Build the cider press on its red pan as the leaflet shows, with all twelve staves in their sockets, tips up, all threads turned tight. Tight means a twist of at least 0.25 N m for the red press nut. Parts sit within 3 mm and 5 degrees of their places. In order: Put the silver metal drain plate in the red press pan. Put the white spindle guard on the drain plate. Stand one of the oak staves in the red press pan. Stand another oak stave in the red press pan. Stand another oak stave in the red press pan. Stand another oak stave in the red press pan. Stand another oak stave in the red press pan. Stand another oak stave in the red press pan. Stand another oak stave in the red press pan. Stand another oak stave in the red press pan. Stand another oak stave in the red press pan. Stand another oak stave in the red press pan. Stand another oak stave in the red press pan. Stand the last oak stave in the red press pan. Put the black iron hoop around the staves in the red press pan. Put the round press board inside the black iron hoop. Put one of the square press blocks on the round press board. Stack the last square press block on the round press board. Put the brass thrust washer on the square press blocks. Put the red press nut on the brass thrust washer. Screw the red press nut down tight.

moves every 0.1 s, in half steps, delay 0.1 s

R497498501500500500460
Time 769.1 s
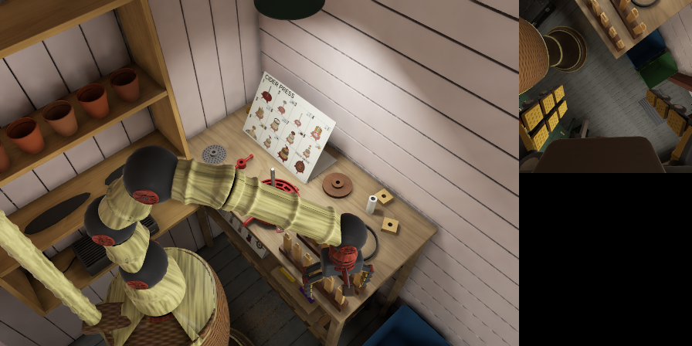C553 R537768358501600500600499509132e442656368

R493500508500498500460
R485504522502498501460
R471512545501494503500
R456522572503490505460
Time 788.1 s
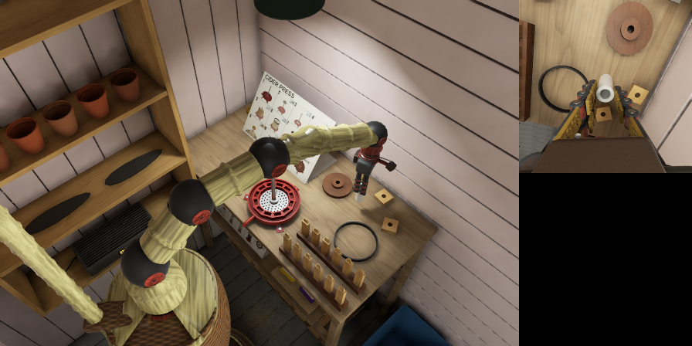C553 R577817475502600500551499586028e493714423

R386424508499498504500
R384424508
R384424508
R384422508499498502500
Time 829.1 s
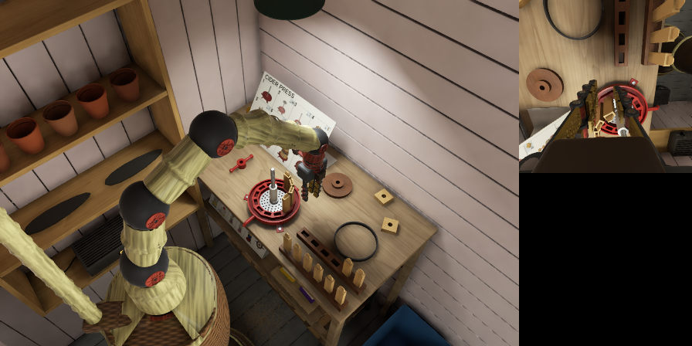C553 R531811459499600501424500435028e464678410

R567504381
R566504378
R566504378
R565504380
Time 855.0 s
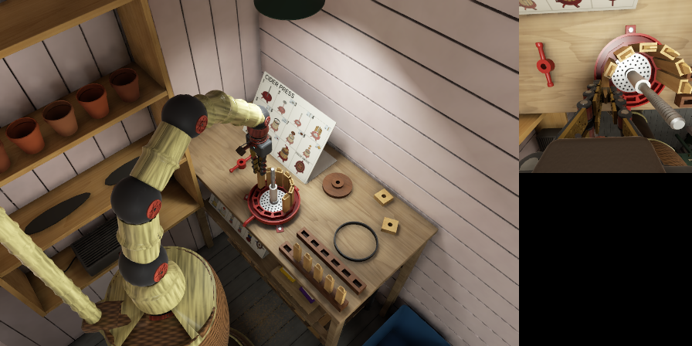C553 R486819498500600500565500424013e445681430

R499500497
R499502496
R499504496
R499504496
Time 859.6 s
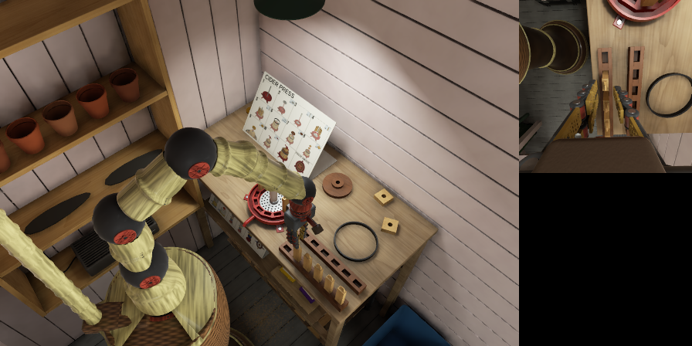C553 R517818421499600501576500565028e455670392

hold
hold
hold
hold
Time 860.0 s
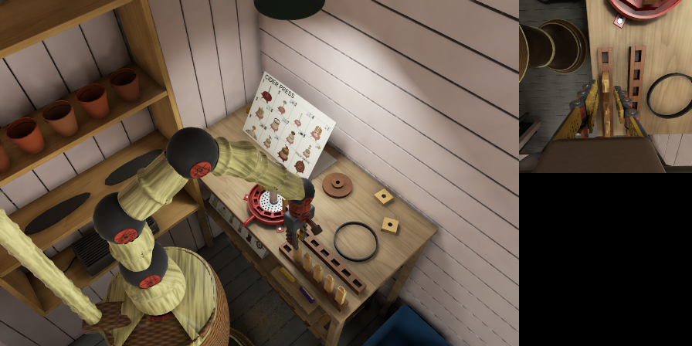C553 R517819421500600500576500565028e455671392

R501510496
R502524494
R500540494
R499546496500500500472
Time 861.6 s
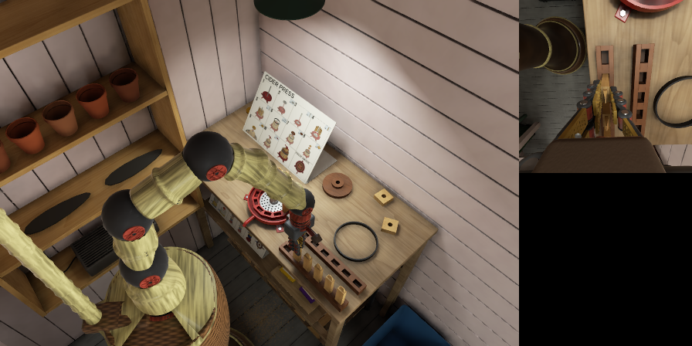C553 R518831421500600500576500565013e462677395

R486400517500508500500
R475396545500520500500
R456414574499532502500
R443444602499544502500
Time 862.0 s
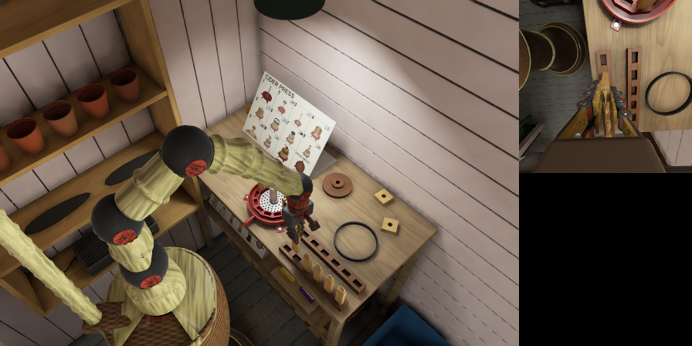C553 R515813425501600500580499560013e451668392

R436468616499550502500
R433484621500554500500
R431486621502554501500
R429486620502556501500
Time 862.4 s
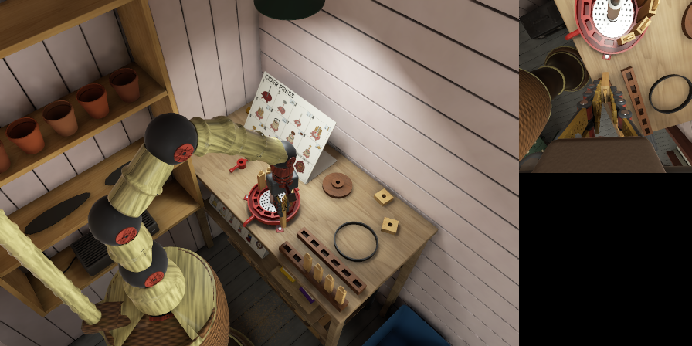C553 R504805448501600499595500531013e444666400

R429486620504556501500
R429492620502554501500
R432502617502552501500
R441530601502546501500
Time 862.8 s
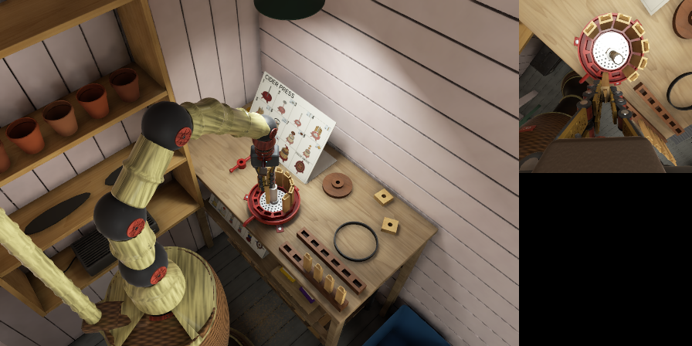C553 R491803472501600499600499493013e440667410

R453556577504536501500
R472568544504522501500
R486560519502512501500
R493540502
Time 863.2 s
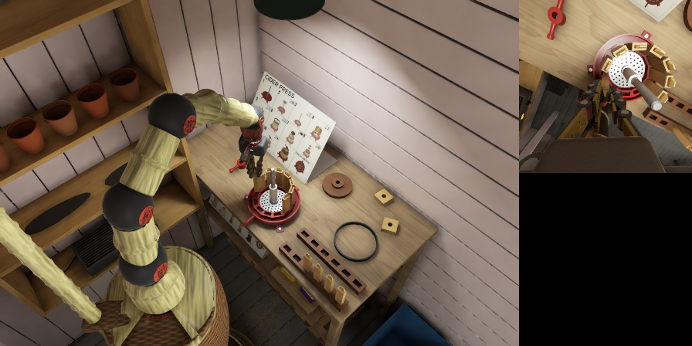C553 R482813490500600499595499468013e441674423

R496522499
hold
hold
hold
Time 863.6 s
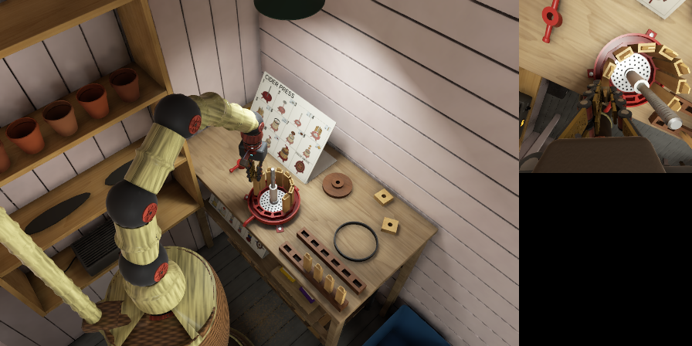C553 R481819490500600499594500466013e442677426

hold
R499498497
Re497512495
hold
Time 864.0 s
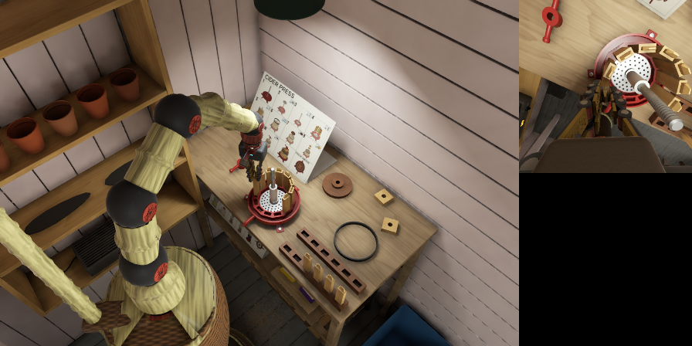C553 R481819490500600499594500466013e442677426

hold
hold
R497500497
R497504497
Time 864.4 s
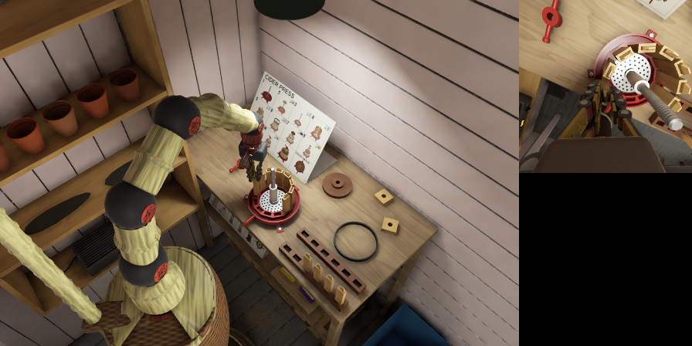C553 R481819490500600500594500466013e442678425

R497506497
R497506497
R497506497
R499508497
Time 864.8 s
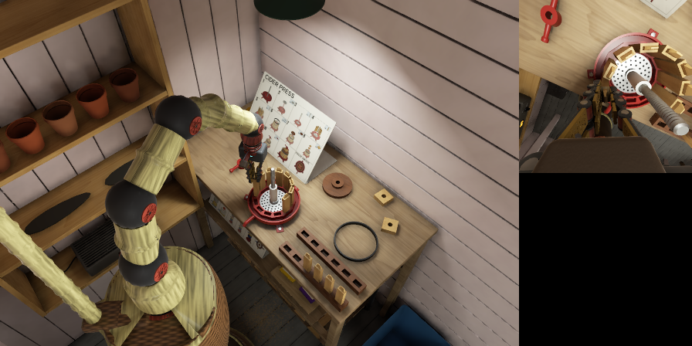C553 R481821490500600499594500466013e442679426

R499508497
R499508497
R499508497503500499500
R499508497503500499515
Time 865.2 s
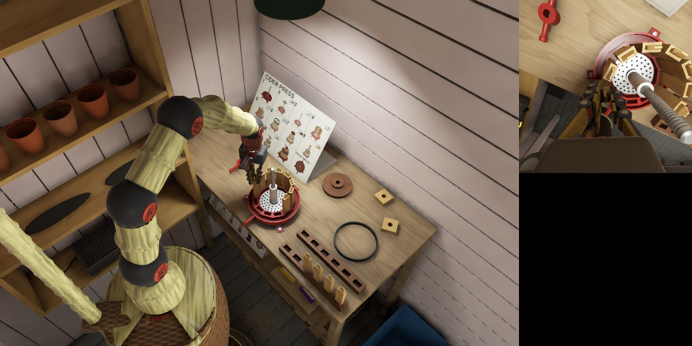C553 R481823490500600499594500466013e443680427

R498508499
R498506499500500500500
hold
R499500497
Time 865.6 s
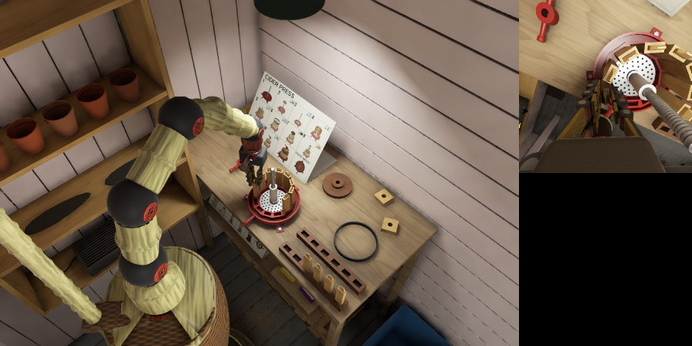C553 R481826490500600500594500466020e443681428

hold
hold
hold
hold
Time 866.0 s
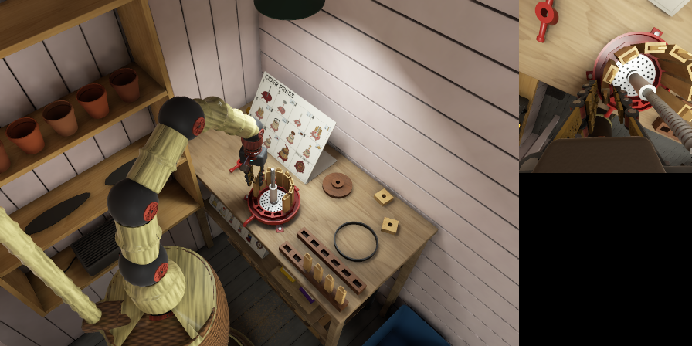C553 R481826490500600500594500466028e444681428

hold
R499494497
R499480497
R499458497
R499426497
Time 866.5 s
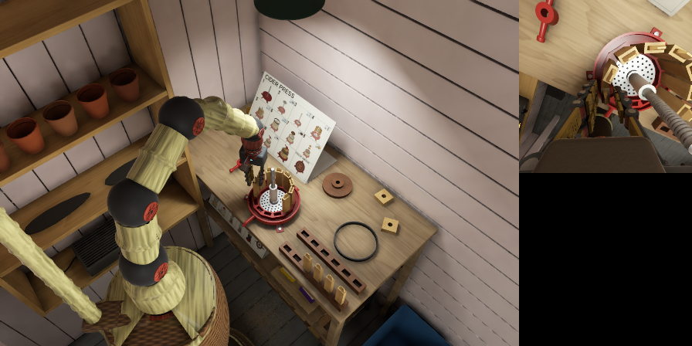C553 R481825490500600500594500466028e443681427

R497400495
R504384487500496500500
R513386473500490500500
R530412444500480500500
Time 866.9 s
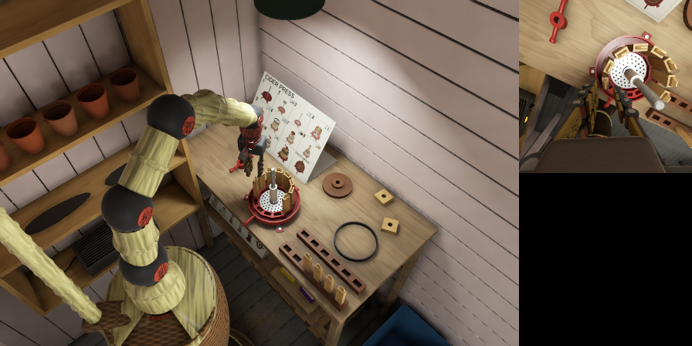C553 R481807489500600500594500467028e439672419

R547446418497470501500
R559484399497462501500
R566508389499458502500
R566520382500456500500
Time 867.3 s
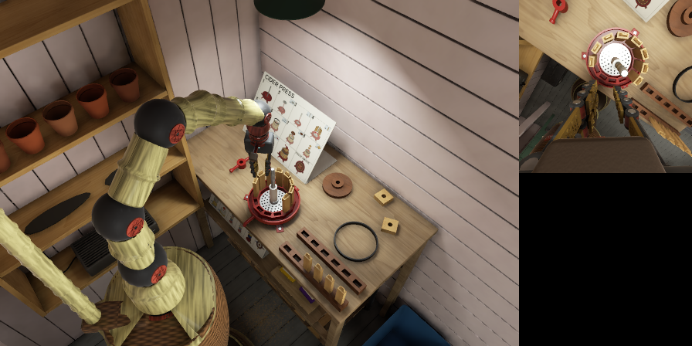C553 R490795475500600501599500485028e438665408

R566522382498456499500
R564520382499456497500
R564520382499456497500
R566520382499456497500
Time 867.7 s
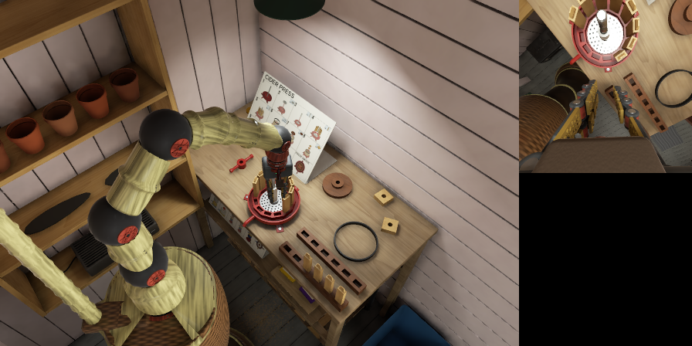C553 R503800452499600501599501516028e442664399

R566522382498456499500
R568522383498456499500
R566524384499456497500
R558534397499460497500
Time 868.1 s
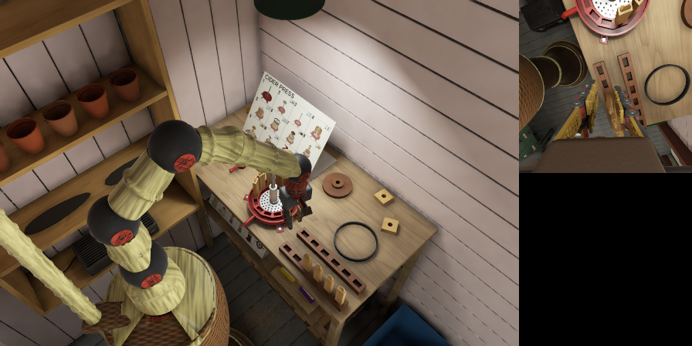C553 R516804429499600501589500545028e448666392

R545548416499468497500
R528554446498480499500
R511550472
R501536490499496497500
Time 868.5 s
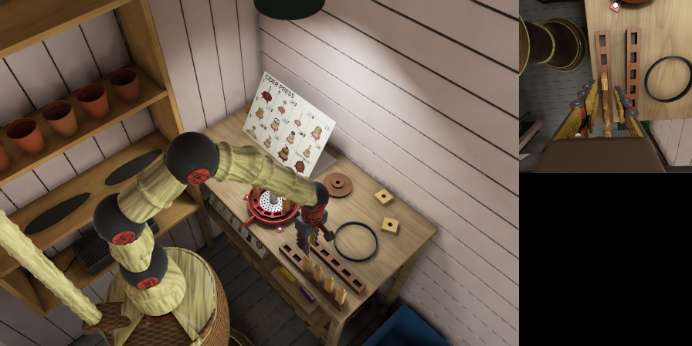C553 R526813412499600501577500564028e457670388

R499520497
R497506497
hold
hold
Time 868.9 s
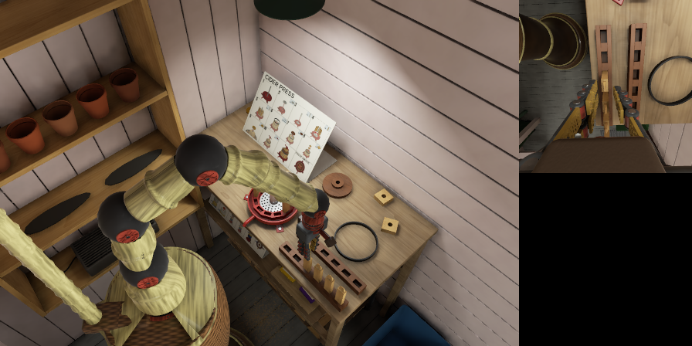C553 R526819411500600500576500565028e460672388

hold
hold
R499510497
R497526495498500499500
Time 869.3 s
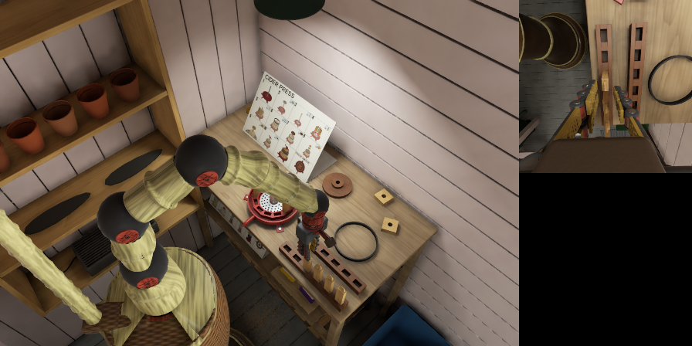C553 R526819411500600500576500565028e460672388

R497542495
R497546497500500500472
R497542497
R497532497
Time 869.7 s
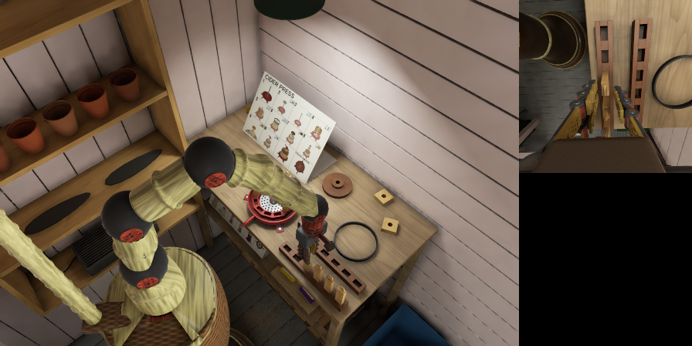C553 R526826411500600500576500565028e464676390

R499516497
hold
hold
hold
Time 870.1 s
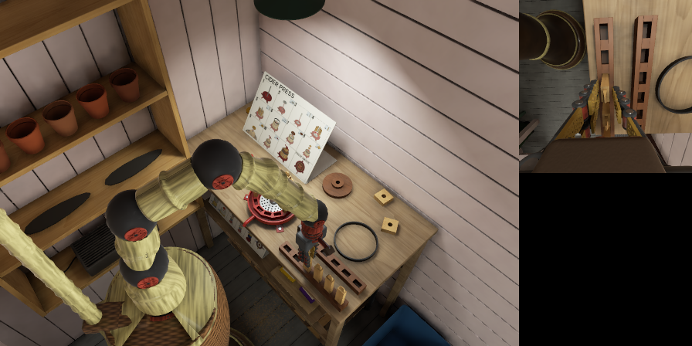C553 R526831411500600500576500565020e467679391

hold
hold
hold
R499480497
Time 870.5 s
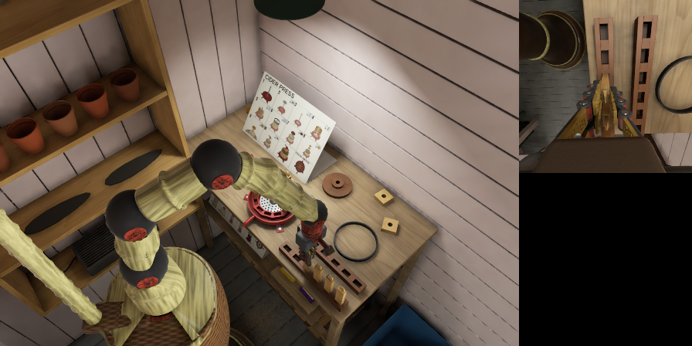C553 R526831411500600500576500565013e467679391

R496460499
R492432504500502500500
R484420516500504500500
R468432542500510500500
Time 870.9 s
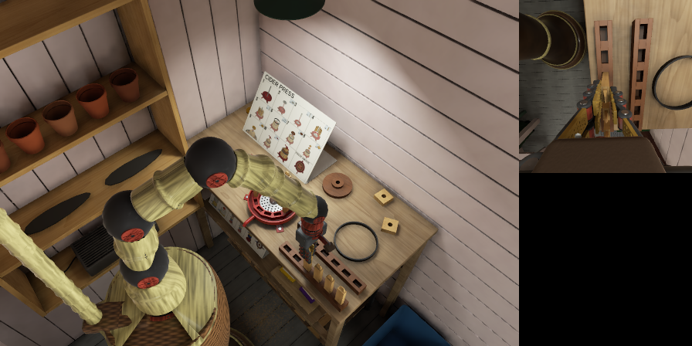C553 R526825411500600500576500564013e463675390

R451458570499516502500
R433482592499520502500
R427492605500522500500
R422498610502524501500
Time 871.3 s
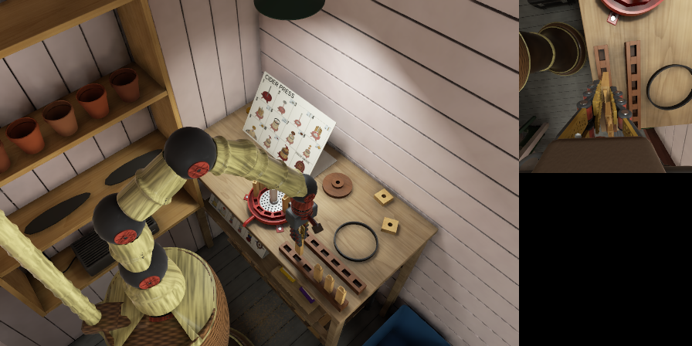C553 R518815424501600499582500557013e454669393

R420498609501524503500
R420498607501524503500
R422498608502524501500
R422498610504524501500
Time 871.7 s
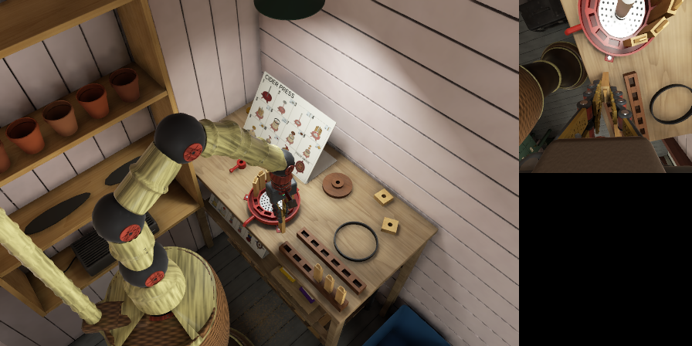C553 R503815447501600498591500542013e447669403

R423496610504524501500
R425498604502524501500
R430500595502522501500
R446508571502516501500
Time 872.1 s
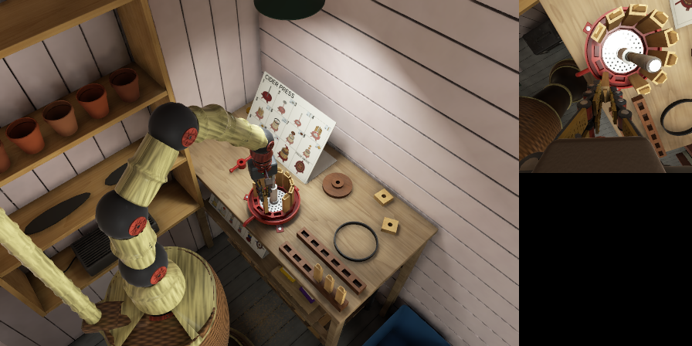C553 R488815469501600499596499526013e442671413

R465514546503510503500
R483516520503506503500
R494512505
Re497520503
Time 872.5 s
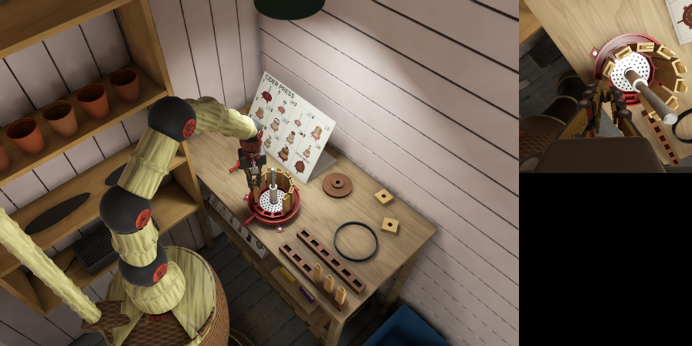C553 R481818481500600499598500518013e441674419

R497502497
hold
hold
hold
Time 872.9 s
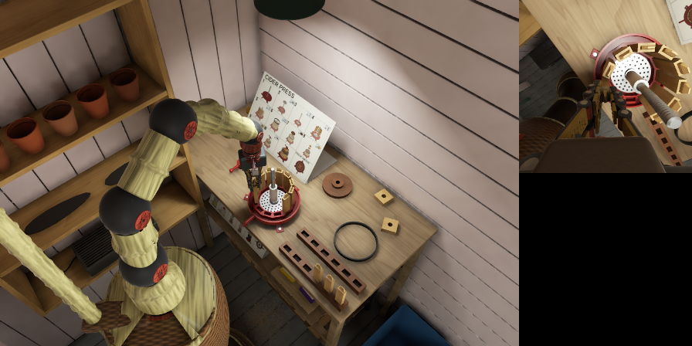C553 R480819481500600500598500518013e441675419

hold
hold
R497496495
R495498494
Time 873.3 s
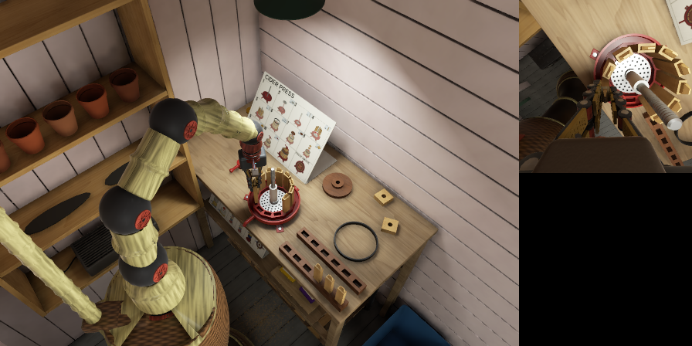C553 R480819481500600500598500518013e441675419

R495502494
R497504497
R499504497
R499504497
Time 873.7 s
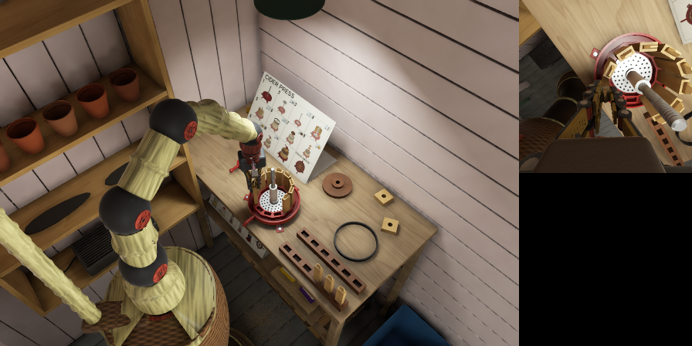C553 R480820481500600500598500518013e441675420

R499506497
R497508497
R499508497
R499508497
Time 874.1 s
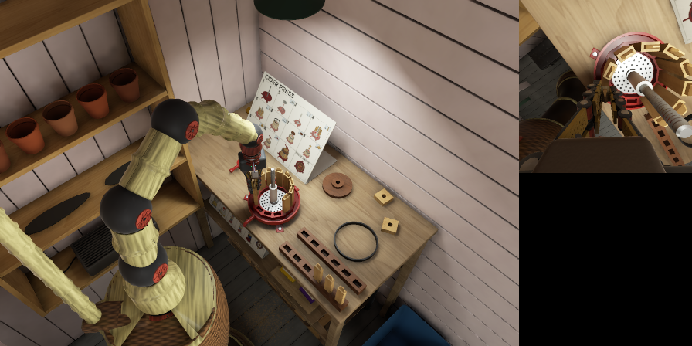C553 R480822481500600500598500518013e442676421

R499508497
R497508497501500498515
R497508497
R499508497
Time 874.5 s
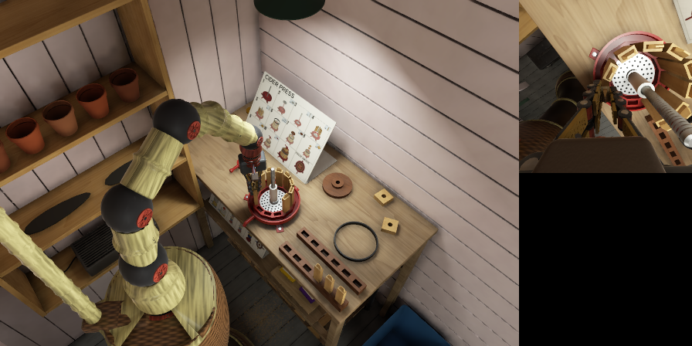C553 R480825481500600500598500518013e442677422

R499504497
hold
R499496497500500500500
hold
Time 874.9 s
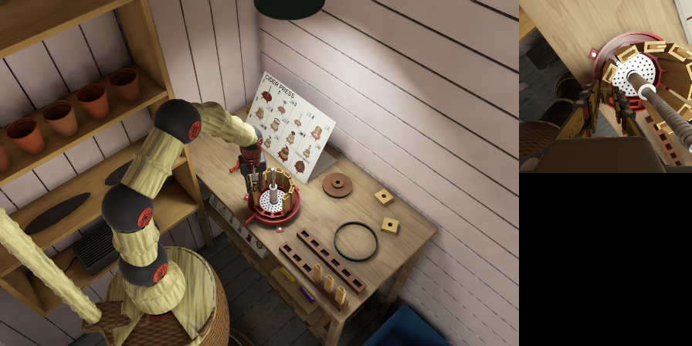C553 R480826481500600500598500518026e443678422

hold
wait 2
R497480497
R497462497
R498434499
